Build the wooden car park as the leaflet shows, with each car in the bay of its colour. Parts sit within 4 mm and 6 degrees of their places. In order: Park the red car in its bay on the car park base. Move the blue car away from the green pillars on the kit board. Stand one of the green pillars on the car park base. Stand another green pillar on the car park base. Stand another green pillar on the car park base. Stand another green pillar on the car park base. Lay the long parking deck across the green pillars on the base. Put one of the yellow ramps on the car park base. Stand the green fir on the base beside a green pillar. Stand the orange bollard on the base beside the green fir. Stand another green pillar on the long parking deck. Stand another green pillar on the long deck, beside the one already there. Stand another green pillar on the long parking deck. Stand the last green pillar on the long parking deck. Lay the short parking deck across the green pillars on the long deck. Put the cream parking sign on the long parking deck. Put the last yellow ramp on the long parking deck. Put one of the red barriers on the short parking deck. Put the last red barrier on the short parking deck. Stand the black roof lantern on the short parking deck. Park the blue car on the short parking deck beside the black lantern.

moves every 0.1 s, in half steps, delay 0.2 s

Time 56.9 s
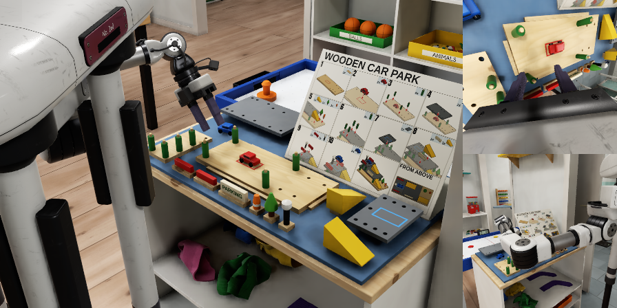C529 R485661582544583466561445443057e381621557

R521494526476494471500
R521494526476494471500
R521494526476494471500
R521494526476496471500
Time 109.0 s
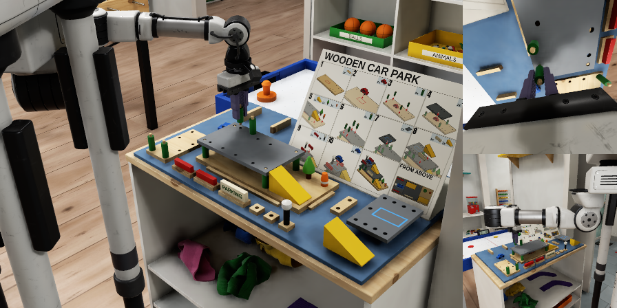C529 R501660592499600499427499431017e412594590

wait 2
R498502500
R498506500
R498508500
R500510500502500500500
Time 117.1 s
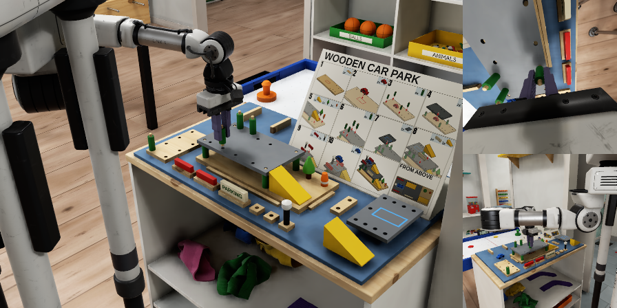C529 R490661564499600500427499431017e404594590

R500512500
R500512500
R500510500
hold
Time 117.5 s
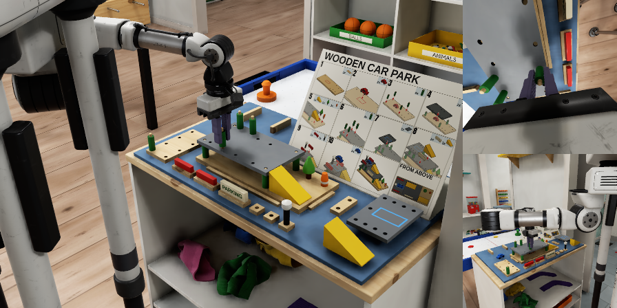C529 R490663564499600499427499431017e404595590

hold
hold
R500500500500500500517
hold
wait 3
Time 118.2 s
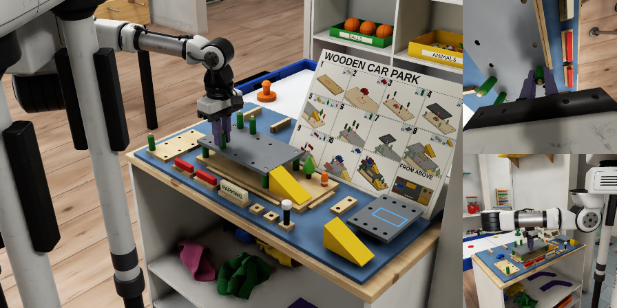C529 R490664564499600500427499431017e404596590

hold
R500490500
R500474500
R496454502
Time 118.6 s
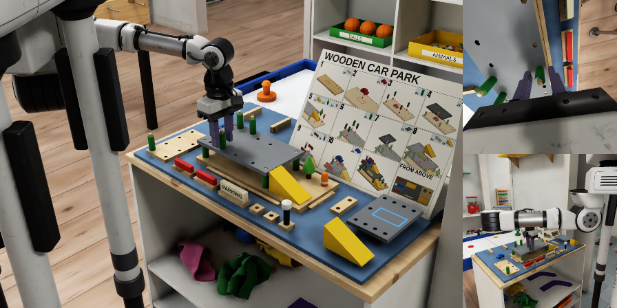C529 R490664564499600499427499431034e404596590

R491440505
R470450516e463466494
R443478531
R421502544
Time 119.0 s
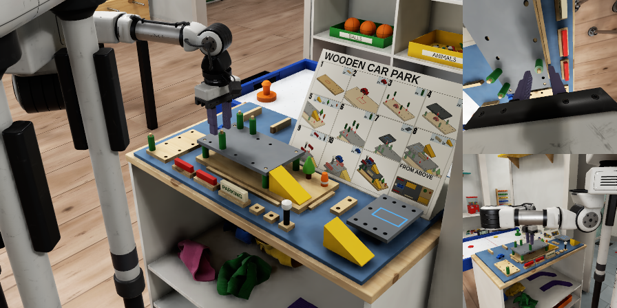C529 R488654565500600500427500431034e403592590

R409514549
R405522550e396506470
R406522552e397500462
R406520552
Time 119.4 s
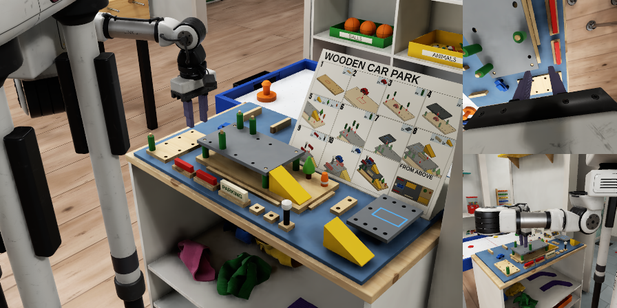C529 R474654572500600499427499431034e385591586

R404520552
R408520552
R415526547e432506454
R436532534e454504467
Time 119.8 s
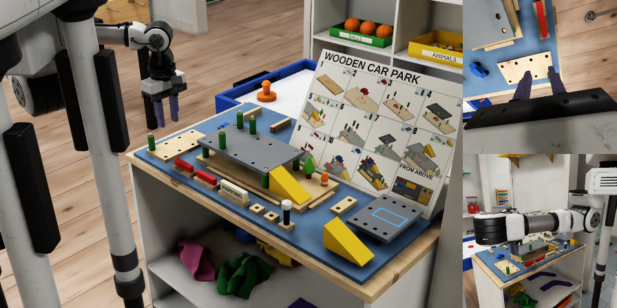C529 R452659584500600499427500431034e364592577

R464536520
R487530508
R496514502
hold
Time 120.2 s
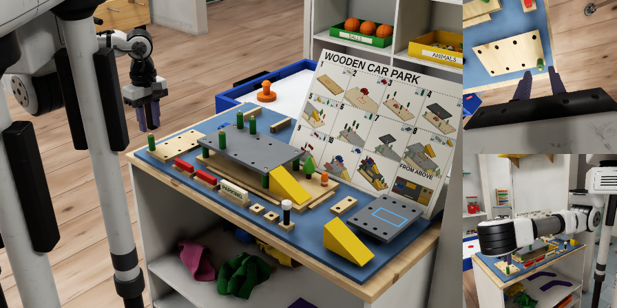C529 R440666590500600499427499431034e354594570

R500500500
hold
hold
R500510500
R500524500
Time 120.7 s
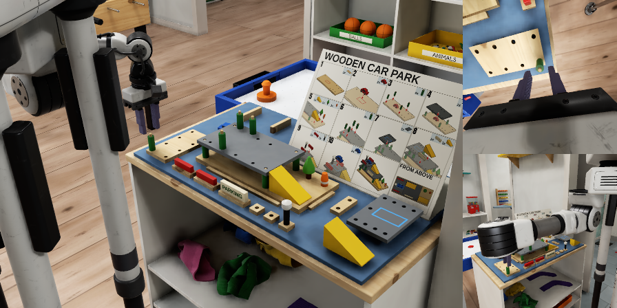C529 R440667591500600499427499431034e353595569

R502540500
R502546500
R500542498
R500530500
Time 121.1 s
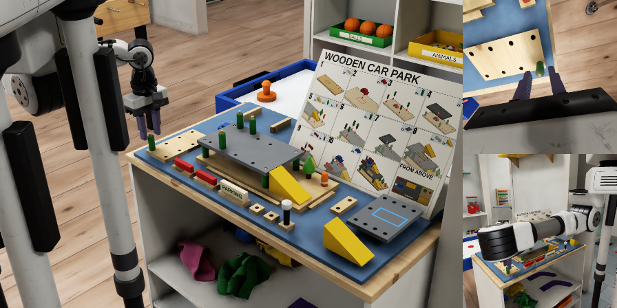C529 R440673590500600499427499431034e354598570

R500516500
hold
hold
R500500500500500500466
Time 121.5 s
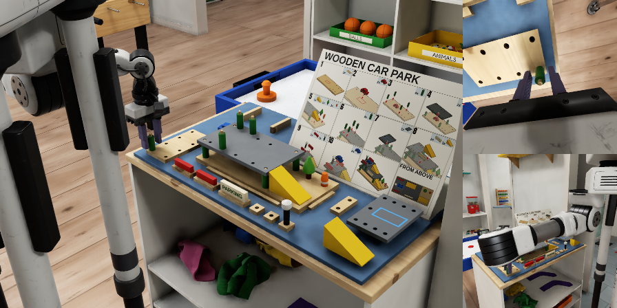C529 R440678590500600499427499431034e354602570

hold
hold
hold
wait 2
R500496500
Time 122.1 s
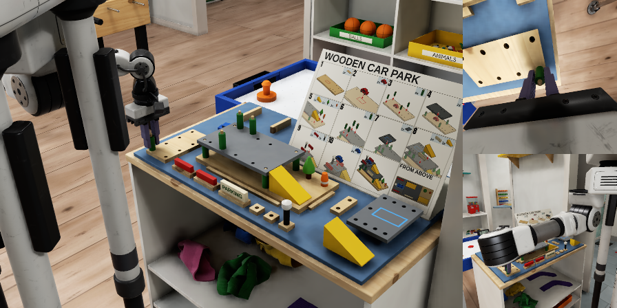C529 R440678590500600499427499431017e354602570

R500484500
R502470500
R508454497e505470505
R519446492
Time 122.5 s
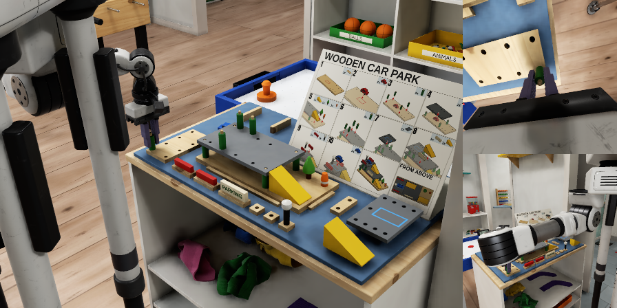C529 R440677590500600499427499431017e354601570

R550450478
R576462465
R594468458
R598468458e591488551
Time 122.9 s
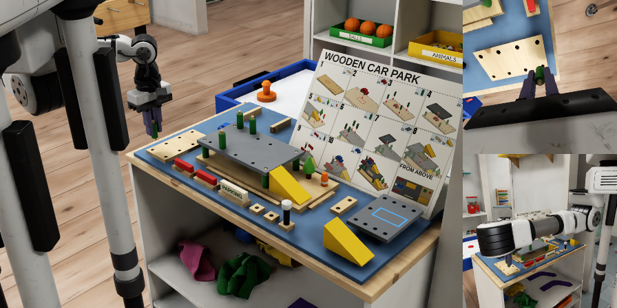C529 R445667588500600499427500431018e357596572

R598468458e596484547
R596470458e598488541
R588476461e593496533
R577488467e579498523
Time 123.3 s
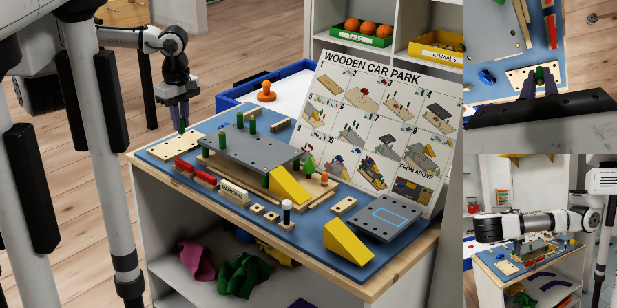C529 R465660580499600500427499431017e376594583

R550506478
R523522489
R508520497
hold
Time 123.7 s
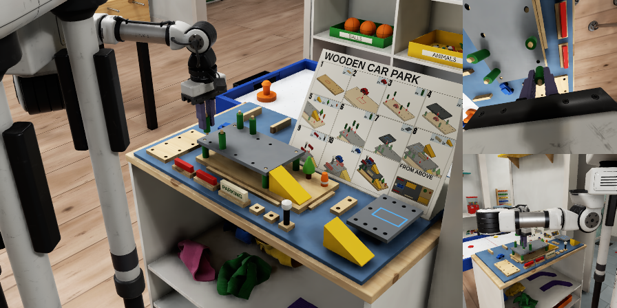C529 R481657573499600500427499431017e392593588

R500502500
hold
hold
hold
R500502498
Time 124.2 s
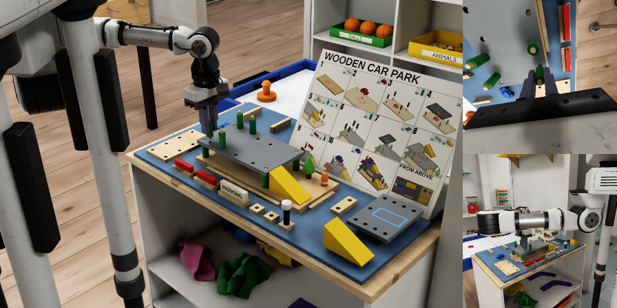C529 R482660573500600499427499431017e393595589

R500506498
R500508500
R500510500
R498510500
R498510500
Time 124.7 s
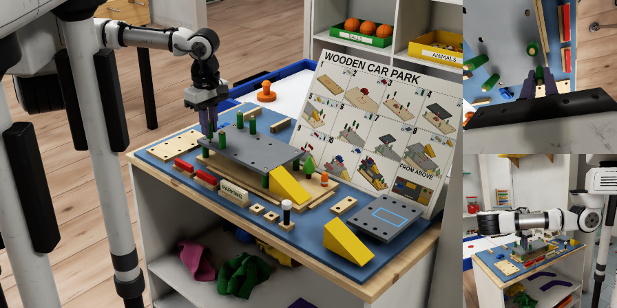C529 R482661572500600499427499431017e393595589

R500510500
R500512500
R500510500
R500504500
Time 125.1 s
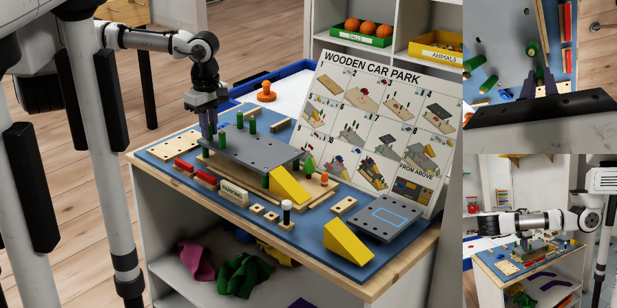C529 R481663572500600500427499431017e393597588

hold
hold
R500500500500500500517
hold
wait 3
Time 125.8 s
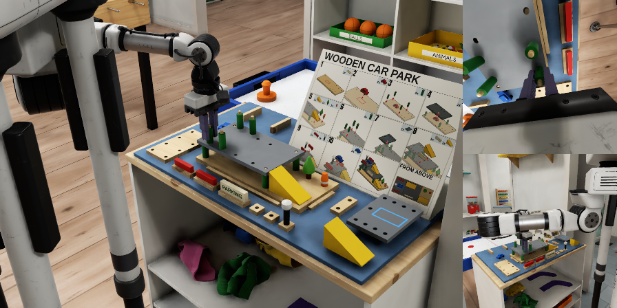C529 R481664572500600499427499431017e393597588

hold
R500492500500498500500
R500476500500494500500
R505464495500490500540
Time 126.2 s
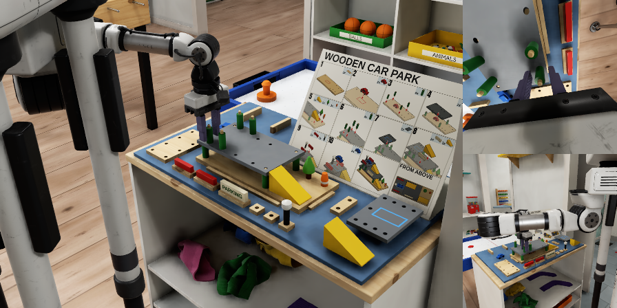C529 R481664572500600499427499431034e393597588

R515460488500484500540
R533472474500478500540e541482507
R557490457500472500540e570490510
R574504443500466500533e592500511
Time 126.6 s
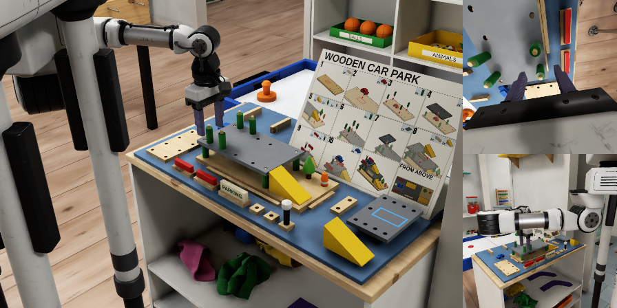C529 R482659572500600500431499427055e394595589

R581508436500464500500e599506504
R581508436500464500500
R581508436500462500500
R581508436500462500500
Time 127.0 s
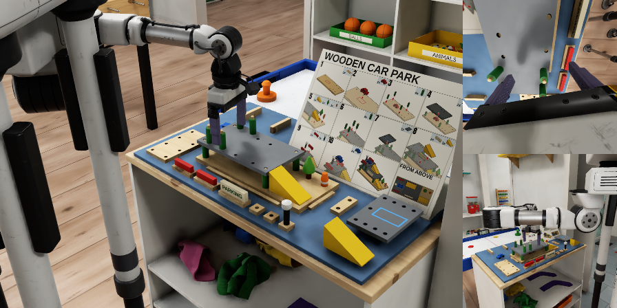C529 R497657561499600500451499413110e412594590

R583508436500462498500e602506478
R583508436500464498500e596502474
R581508434500464498500
R581508434500462500500
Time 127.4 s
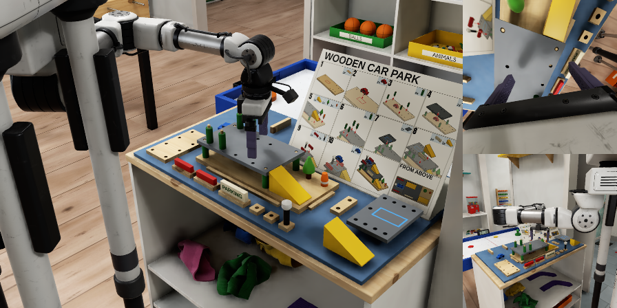C529 R514659547499600500477500403110e434596587

R583506436500462500500
R581508436500464498500e587508451
R581508436500464498500e580504448
R581508436500462498500e583504440
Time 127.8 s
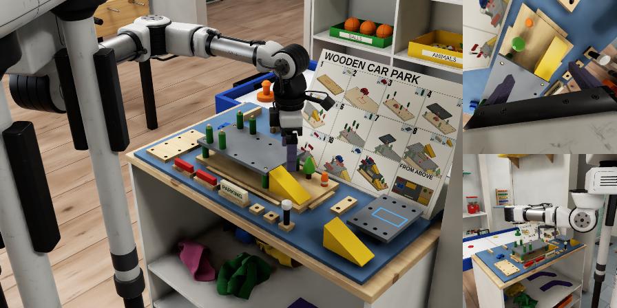C529 R529661536499600500501500400110e454598579

R581510436500462500500e577506436
R581508436500464500500e574504431
R583506436500464498500e569506425
R583506436500464498500e569506417
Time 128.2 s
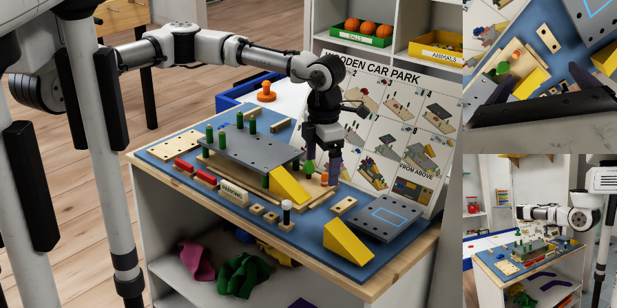C529 R548663520499600500531500405110e472599567

R581508436500462498500e568506409
R577512438500464498500e559504408
R572516443500468498500
R555522459502476498500
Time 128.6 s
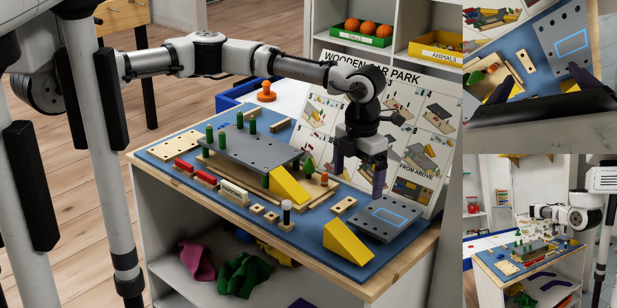C529 R566664507499600500555500417110e487600549

R531530476
R513528492
R504516500
hold
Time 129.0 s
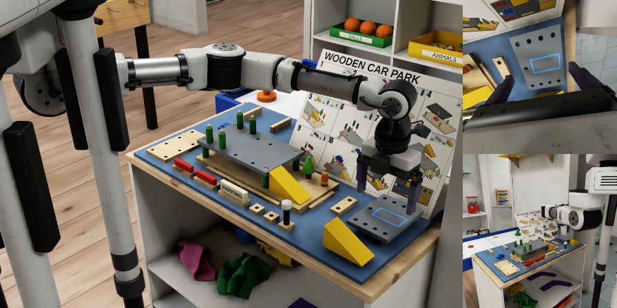C529 R577669498499600501569501427110e495602533

hold
R500518500
R500536500498500500500
R500544500
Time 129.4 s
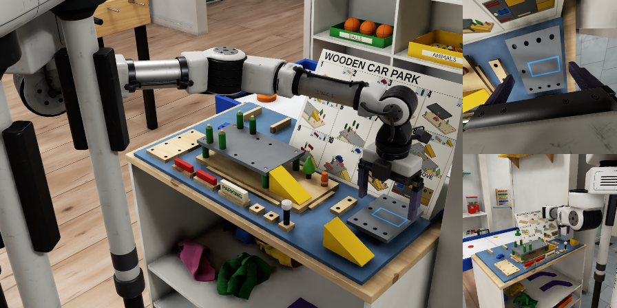C529 R577671498500600501569500427110e495604533

R500540500
R500526500
hold
hold
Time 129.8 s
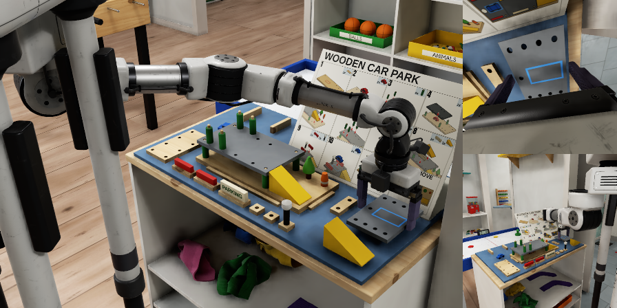C529 R577679498500600500569500427110e495608531

R500498500500500500460
R500500500500500500460
R500500500500500500460
hold
R500500500500500500460
